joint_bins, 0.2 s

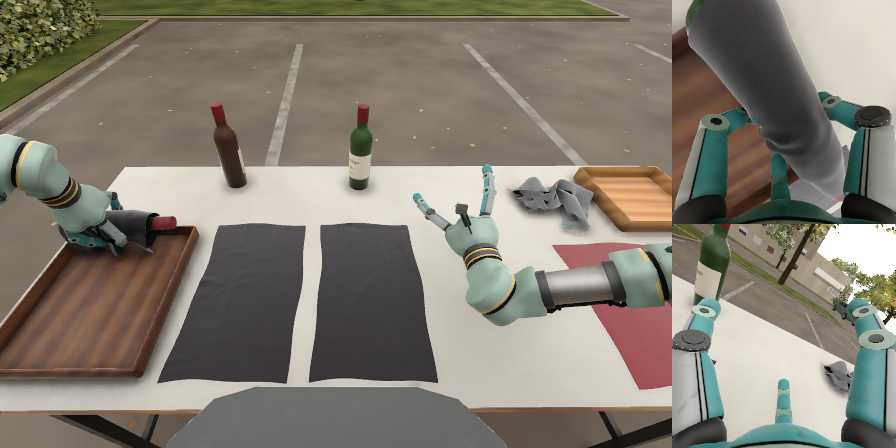R joints 81 47 -124 114 -6 -94 -117, 621 -254 959, 100 1 1, 1 -100 0, 142, tips 0 -82 147, 71 41 146, -71 41 147. L joints 88 62 -100 76 -116 73 -3, 586 493 888, 29 3 -96, 96 1 29, 51, tips 0 46 146, 18 -22 144, -17 -20 144. Torso joints 360. Base. Head 0 45. Camera 108 2 1397, 70 0 -71, 0 -100 0

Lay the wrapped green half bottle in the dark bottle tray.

128 128 128 128 128 128 128 255 128 128 128 128 128 128 128 128 128 128 125 125 130 117 129 138 66 128 128 128 128 128 128 128 128 128 128 128 128 128 128 128
